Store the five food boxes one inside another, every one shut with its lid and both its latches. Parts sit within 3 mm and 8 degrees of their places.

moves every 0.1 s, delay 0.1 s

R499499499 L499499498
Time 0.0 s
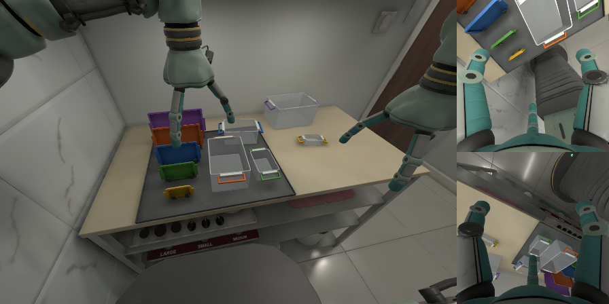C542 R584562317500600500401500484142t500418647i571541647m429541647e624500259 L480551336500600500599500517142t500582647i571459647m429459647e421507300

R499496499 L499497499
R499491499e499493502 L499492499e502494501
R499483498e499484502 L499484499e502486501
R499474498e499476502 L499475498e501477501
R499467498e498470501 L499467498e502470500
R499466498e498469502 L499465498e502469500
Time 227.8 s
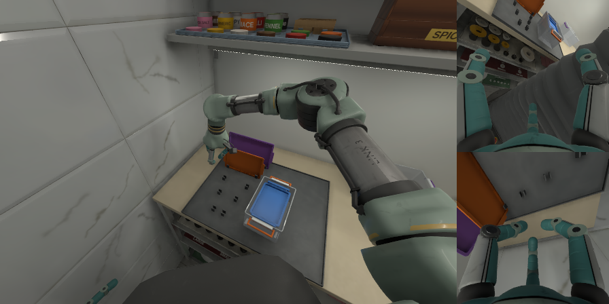C542 R487618376492599511401494485021t500484643i518510643m483510643e549540334 L439631260569532564544410498142t500582647i571459647m429459647e414602154

R531496514495559503500t500491503i505503504m495503504
R530496514496559503500
R530496514496559503500e507496499
R530496514497559503500e509500500
R530496514497559503500e510505501
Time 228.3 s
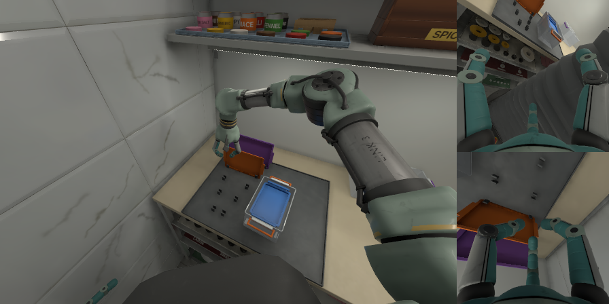C542 R499617382496599510421491561032t500476646i521512646m480512646e552536333 L439631260569532564544410498142t500582647i571459647m429459647e414602154

R530497514498560502500e510508501
R530497513498560502500e509508501
R530497513499560502500e509508501
R530497513499559502500e507507501
R528497513499556502500e505508501
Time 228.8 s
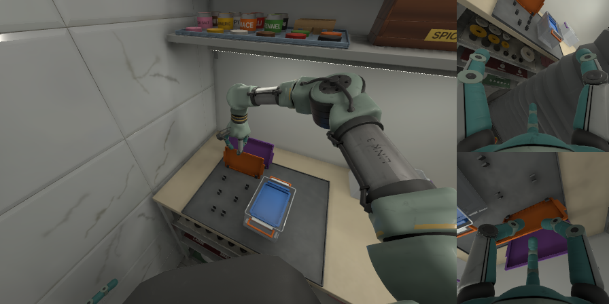C542 R510616388500600508491492599033t500476646i521512647m479512646e556538333 L439631260569532564544410498142t500582647i571459647m429459647e414602154

R523497511500547501500e503506500
R518497508500536501500e501505501
R511498504500522500500e499505501
hold
hold
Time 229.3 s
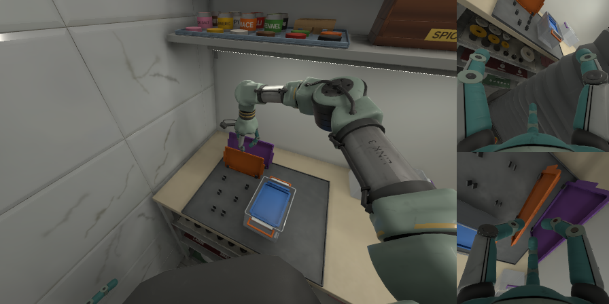C542 R518615392503600506544493590033t500476646i521512647m479512646e558540333 L439631260569532564544410498142t500582647i571459647m429459647e414602154

hold
hold
R501507499
R500514499
R500522499
R500524499
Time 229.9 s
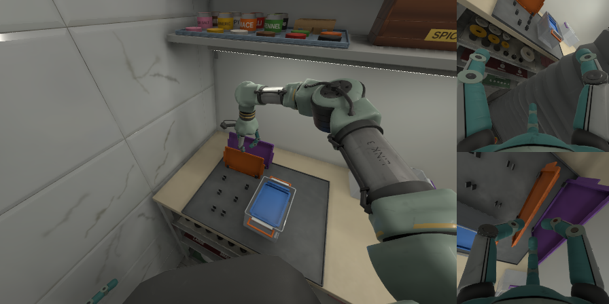C542 R518617392503600506545493589033t500476646i521512647m479512646e558541334 L439631260569532564544410498142t500582647i571459647m429459647e414602154

R501523499
R501520498
R501513499
hold
hold
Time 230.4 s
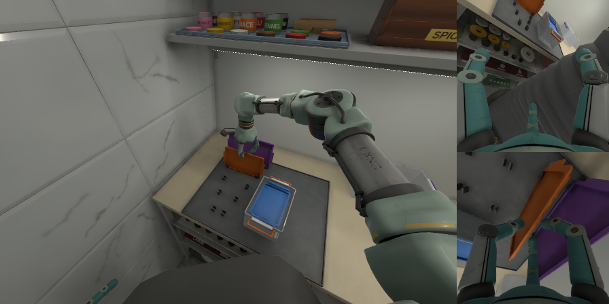C542 R518626392503600506545493589033t500476646i521512647m479512646e557547334 L439631260569532564544410498142t500582647i571459647m429459647e414602154

hold
hold
Rt500504500i496497500m504497500
hold
Rt500504500i496497500m504497500
Rt500504500i496498500m504498500
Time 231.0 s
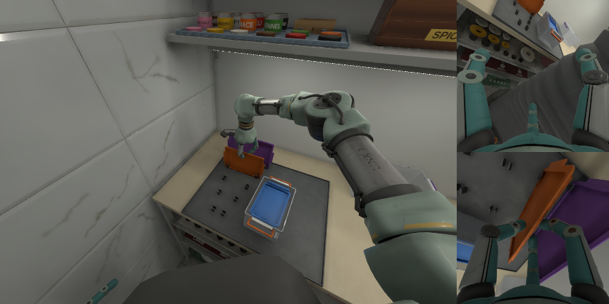C542 R518627392503600506545493589026t500479646i518510647m482510647e557548334 L439631260569532564544410498142t500582647i571459647m429459647e414602154

Rt500504500i496498500m504498500
Rt500504500i495498500m504498500
Rt500504500i495498500m504497500
Rt500504500i495497500m504497500
Rt500504500i495497500m505497500
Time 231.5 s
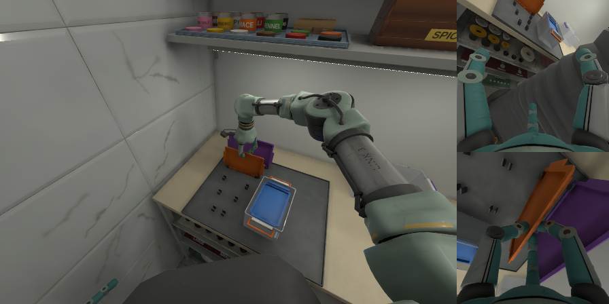C542 R518627392503600506545493589013t500485646i512507647m488507647e557548334 L439631260569532564544410498142t500582647i571459647m429459647e414602154

Rt500504501i495497500m505498500
Rt500504501i495497500m505497500
Rt500499500i499499500m505497500
R501499498t500503498i497497498m503498498
Rt500507496i493495495m506496495
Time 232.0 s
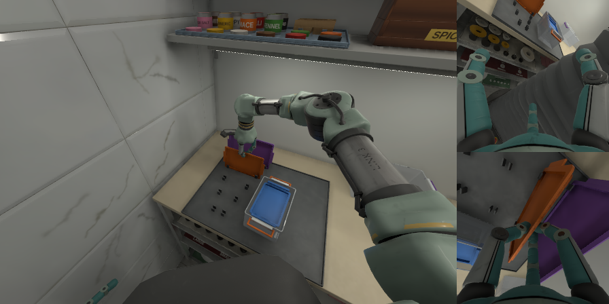C542 R518627392503600506545493589004t500487648i508505648m493505648e557548334 L439631260569532564544410498142t500582647i571459647m429459647e414602154

Rt500511495i489493492m510494492
Ri489493493m511493493
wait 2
R501492499m510494494
R501486499
R501477499
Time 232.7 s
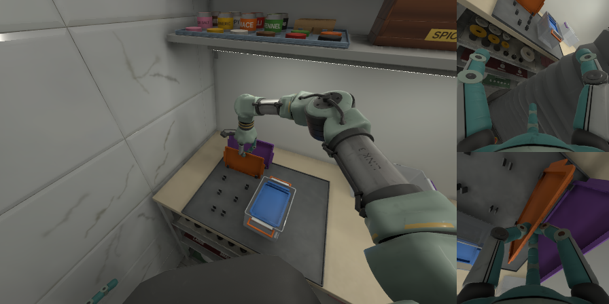C542 R518626392503600506545493589001t500490646i506504646m494504646e557547334 L439631260569532564544410498142t500582647i571459647m429459647e414602154

R501472499
R501470499
R501471499
R501479498
hold
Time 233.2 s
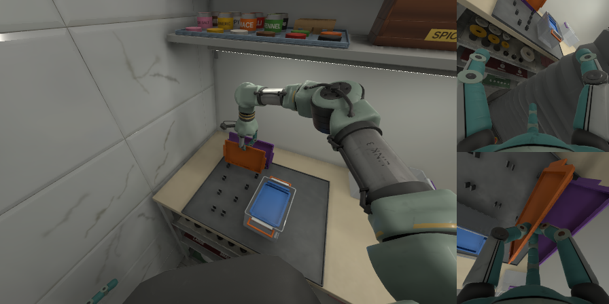C542 R518616392503600506545493589001t500490646i506504646m494504646e558542334 L439631260569532564544410498142t500582647i571459647m429459647e414602154

R501494499
hold
hold
hold
R499497495500490500500t500514493i484490489m516490489
R497496491500479499500t500519489i478487483m521487483
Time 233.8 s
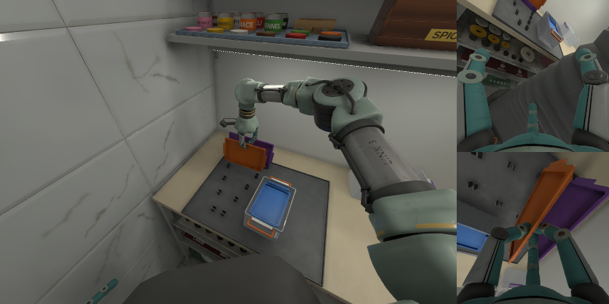C542 R518614392503600506545493589001t500490646i506504646m494504646e558540333 L439631260569532564544410498142t500582647i571459647m429459647e414602154

R495493485499463498500i478486482m522486482e508498499
R492492481499451497500e509498499
R491490478498442497500e510498499
R490490477498438496500i478486483
R490489476498437496500
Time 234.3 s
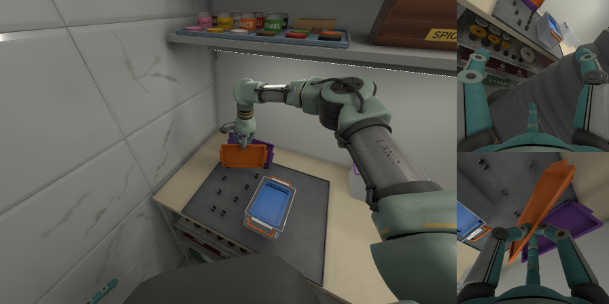C542 R516613388503600507507493599000t500491646i505504646m495504646e562539333 L439631260569532564544410498142t500582647i571459647m429459647e414602154

R490490476498437496500
R490490476498437496500
R490490476498437496500
R490490476498437496500
R491490477499437496500
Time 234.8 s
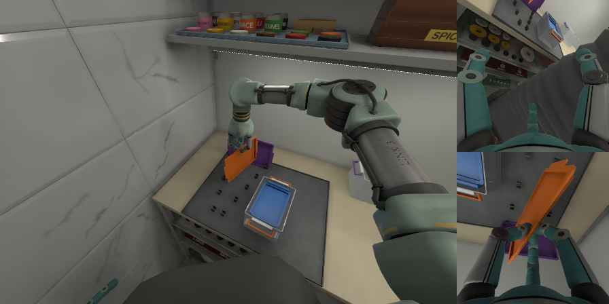C542 R511610379503600506429497571000t500491646i505504646m495504646e566541333 L439631260569532564544410498142t500582647i571459647m429459647e414602154

R493492479502438497500
R494495481504439498500
R497498485507442499500
R500501488510444501500
R502503491512447502500
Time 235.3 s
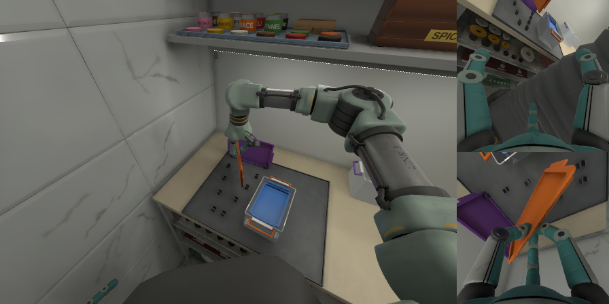C542 R508607370500599511401502485000t500491646i505504646m495504646e571545332 L439631260569532564544410498142t500582647i571459647m429459647e414602154

R503505492515450503500
R503505493517453502500
R503505493519456502500
R503504494521458502500
R503504494522460502500
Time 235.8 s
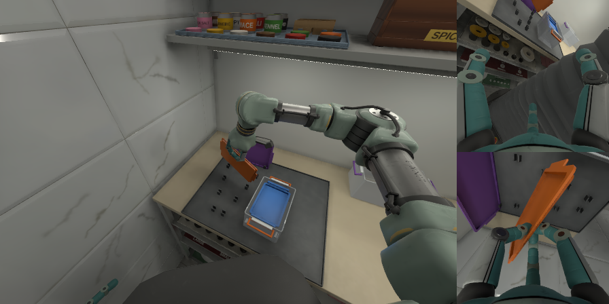C542 R508609368485596526432509427000t500491646i505504646m495504646e583556329 L439631260569532564544410498142t500582647i571459647m429459647e414602154

R503505494524462501500
R502505493525464501500
R502505493526465500500
R502504494528466499500
R503504494529468498500
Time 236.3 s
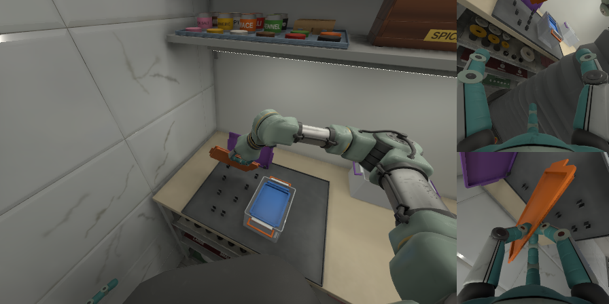C542 R508611367468586540472532409000t500491646i505504646m495504646e595568323 L439631260569532564544410498142t500582647i571459647m429459647e414602154

R503505494531469497500
R503505494532471496500
R502505494533472495500
R502505494533473495500
R502505494532475495500
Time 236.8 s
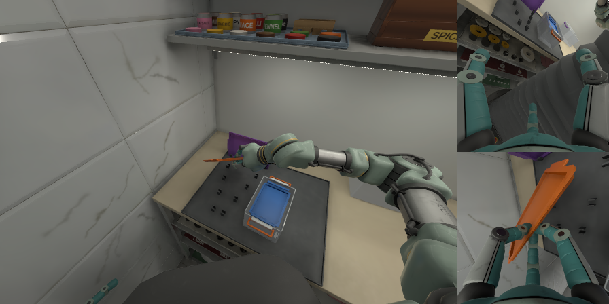C542 R508613365449566555514569429000t500491646i505504646m495504646e606578314 L439631260569532564544410498142t500582647i571459647m429459647e413602155

R502504495528479496500
R502503496523483497500
R501502497515489498500
hold
hold
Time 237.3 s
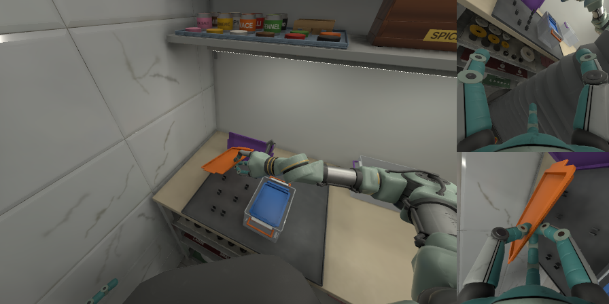C542 R508614364436549559533587463000t500491646i505504646m495504646e612583306 L439631260569532564544410498142t500582647i571459647m429459647e413602155

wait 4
R500498499
R499498499
hold
hold
hold
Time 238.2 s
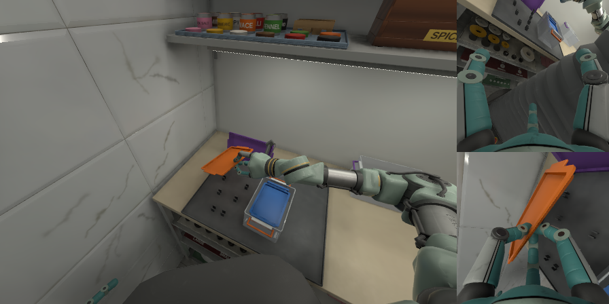C542 R508615364435547559535588468000t500491646i505504646m495504646e612583305 L439631260569532564544410498142t500582647i571459647m429459647e413602155

hold
B498498501
B494493503
B487485506
B479476510
B472468514
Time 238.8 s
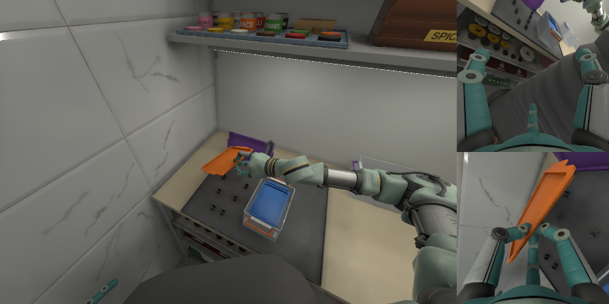C542 R508615363435548559535588468000t500491646i505504646m495504646e614583304 L440632260570532564543410498142t500582647i571459647m429459647e415602153

B466461517
B461456519
B457451520
B455448522
B454446523
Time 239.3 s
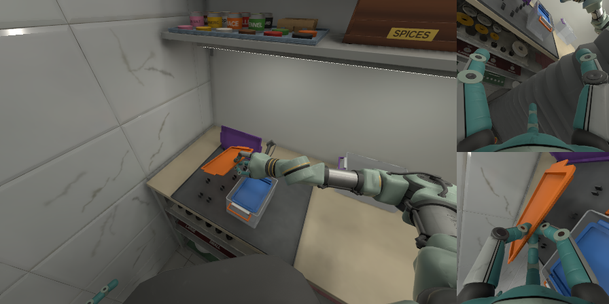C542 R508614364435547559535588468000t500491646i505504646m495504646e613583305 L439631260569532564544410498142t500582647i571459647m429459647e414602154

B454446523
B454447523
B456449522
B459453520
B464458517
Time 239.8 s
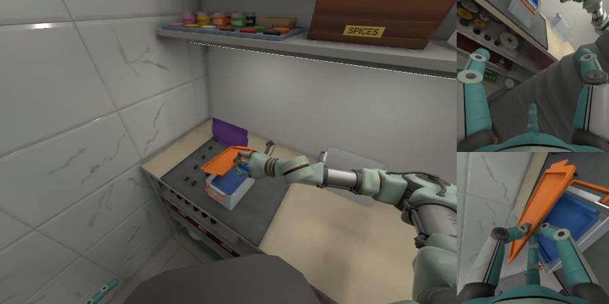C542 R508614364435547559534588468000t500491646i505504646m495504646e612583306 L439631261569532564544410498142t500582647i571459647m429459647e413602155

B469465515
B475472512
B482480509
B489488505
hold
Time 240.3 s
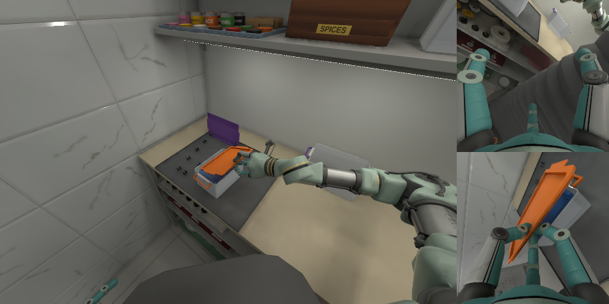C542 R507614364435547559534588468000t500491646i505504646m495504646e611583307 L438631261569533564544410498142t500582647i571459647m429459647e412603156

hold
hold
hold
hold
hold
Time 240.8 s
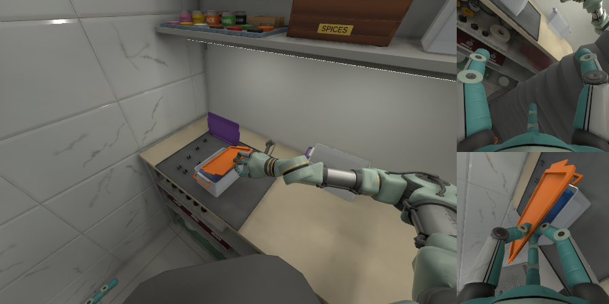C542 R508615364435547559535588468000t500491646i505504646m495504646e613583305 L439631260569532564544410498142t500582647i571459647m429459647e414602154

hold
hold
hold
hold
hold
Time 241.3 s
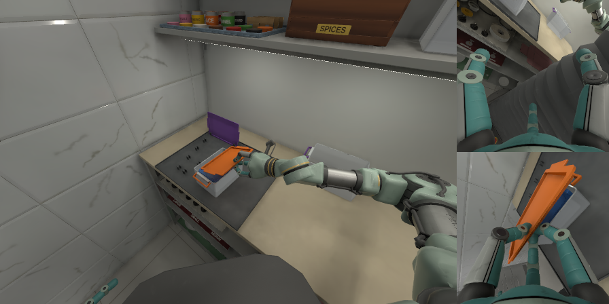C542 R508615364435547559535588468000t500491646i505504646m495504646e612583306 L439631261569532564544410498142t500582647i571459647m429459647e413602155

hold
R500498501
R500498503
hold
R499498502
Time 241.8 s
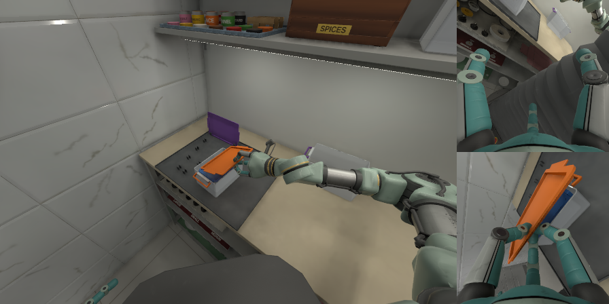C542 R508614365435547559535588468000t500491646i505504646m495504646e612583306 L439631260569532564544410498142t500582647i571459647m429459647e413602155

hold
hold
hold
R497505502501499500500
R493512505501499501500
R489518507502499501500
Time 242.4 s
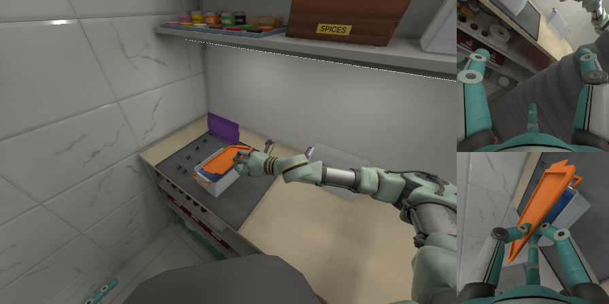C542 R507615366434547559535588468000t500491646i505504646m495504646e612583306 L439631260569532564544410498142t500582647i571459647m429459647e413602155

R488521508502500502500
R491519506
R494516503
R498512501
R499509499
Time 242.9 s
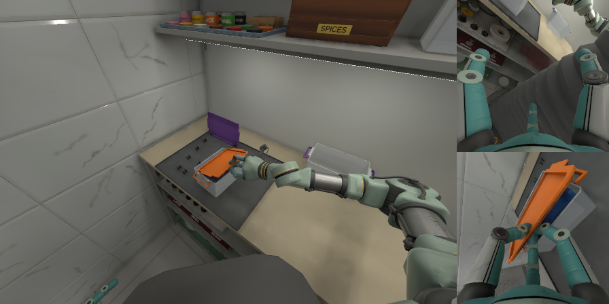C542 R504623368433545560533589470000t500491646i505504646m495504646e608589307 L439631260569532564544410498142t500582647i571459647m429459647e414602155

hold
hold
hold
hold
R500502499t500514491i482489486m518489486
R500504499t500497498i500499496m500499496
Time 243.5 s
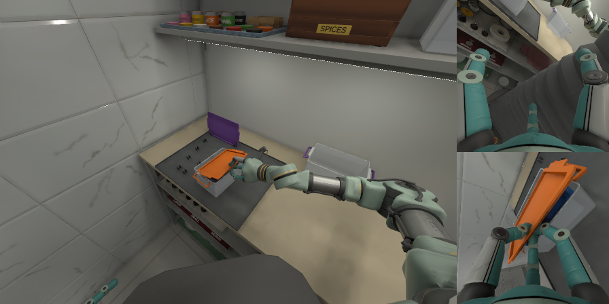C542 R503625368433545560533590470000t500491646i505504646m495504646e607591306 L439631260569532564544410498142t500582647i571459647m429459647e413602155

R500506499t500480501i521511501m479511501
R501507499t500475501i528515501m472515501
R501507499t500475501
R500507499t500487500
R500507500t500495500i505503500m495503500
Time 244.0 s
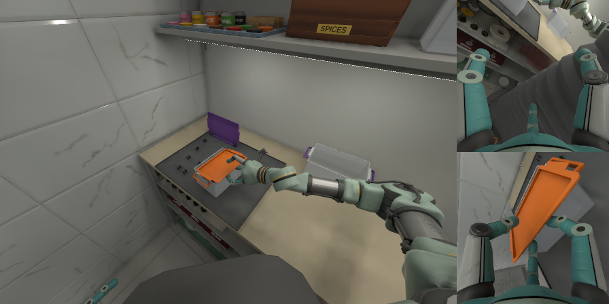C542 R503627368433545560533589470051t500466647i529516646m471516646e607593306 L439631260569532564544410498142t500582647i571459647m429459647e414602155

R500507500
R500507500
R499507499
R499507500
R499507500
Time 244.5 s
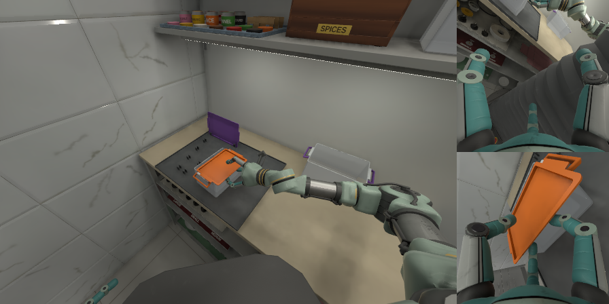C542 R503631369433545560533589470062t500461647i533519646m467519646e606595305 L439631260569532564544410498142t500582647i571459647m429459647e413602155

R499504500
R500501498
R506499494
R512498488500499500500
R518496483
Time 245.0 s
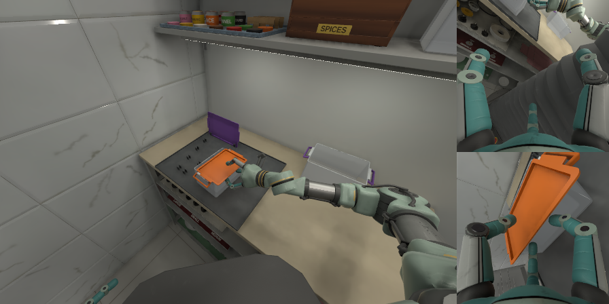C542 R504633368433545560533589470062t500461647i533519646m467519646e606596304 L439631260569532564544410498142t500582647i571459647m429459647e414602155

R519493481
R514486486
R507480494
R496481503
R489487509
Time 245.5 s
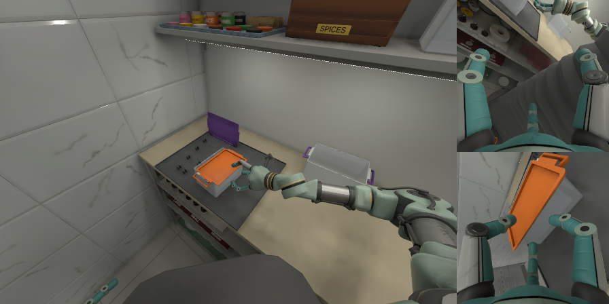C542 R509629363433545559533590470062t500461647i533519646m467519646e612593301 L439631261569532564544410498142t500582647i571459647m429459647e413602155

R484494513
R483497514
R485498511
R489499508
R493500505
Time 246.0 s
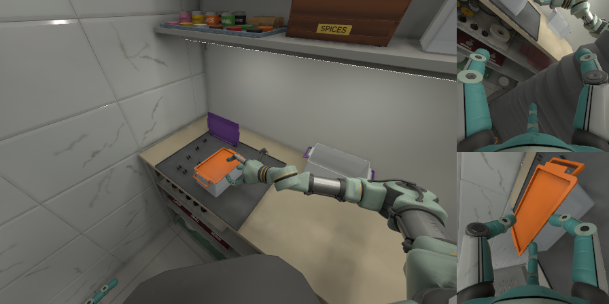C542 R503627368433545559533589470062t500461647i533519646m467519646e608591306 L439631260569532564544410498142t500582647i571459647m429459647e413602155

R497501503
R501501499
R504499496
R508489492
R510476490
